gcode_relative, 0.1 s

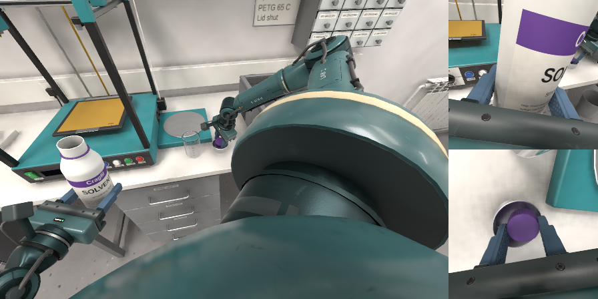R 393 -521 892, 28 -10 -96, 89 -35 29, 42. L 443 -90 1056, 46 -87 -20, -89 -43 -16, 64. Camera 73 -67 1415, 38 -58 -72, -84 -55 0

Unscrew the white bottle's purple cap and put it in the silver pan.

T1 G91 G1 X0.3 Y-0.6 Z-0.7 A0.0 B0.0 C0.0 S32.4
T2 G91 G1 X0.0 Y0.0 Z0.0 A0.0 B0.0 C0.0 S53.9
